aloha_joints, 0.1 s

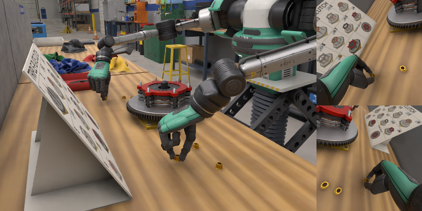R joints 79 47 -77 70 104 -56 -46, 614 -222 26, 0 0 -100, 51 86 0, 1, tips 15 35 124, 16 57 125, 7 45 63, -10 43 56, -22 42 50. L joints 101 69 -111 92 109 -38 -29, 550 312 27, 0 -1 -100, -76 65 0, 2, tips 15 -34 125, 16 -57 126, 6 -45 63, -10 -43 56, -22 -42 51. Torso joints 230. Base. Camera 796 820 342, -35 -88 -32, -93 37 -1
[1.770, 1.204, -1.940, 1.601, 1.900, -0.658, -0.505, 0.02, 0.015, -0.034, 0.125, 0.016, -0.057, 0.126, 0.006, -0.045, 0.063, -0.010, -0.043, 0.056, -0.022, -0.042, 0.051, 1.371, 0.820, -1.338, 1.220, 1.817, -0.980, -0.807, 0.02, 0.015, 0.035, 0.124, 0.016, 0.057, 0.125, 0.007, 0.045, 0.063, -0.010, 0.043, 0.056, -0.022, 0.042, 0.050, 0.230, 0.000, 0.000, 0.000]

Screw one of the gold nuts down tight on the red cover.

[1.785, 1.211, -1.932, 1.608, 1.897, -0.679, -0.494, 0.00, 0.017, -0.050, 0.119, 0.018, -0.041, 0.120, 0.006, -0.045, 0.063, -0.010, -0.043, 0.056, -0.022, -0.042, 0.051, 1.405, 0.829, -1.366, 1.231, 1.835, -0.984, -0.797, 0.00, 0.017, 0.048, 0.120, 0.019, 0.044, 0.121, 0.006, 0.044, 0.063, -0.010, 0.043, 0.056, -0.021, 0.041, 0.051, 0.230, 0.000, 0.000, 0.000]
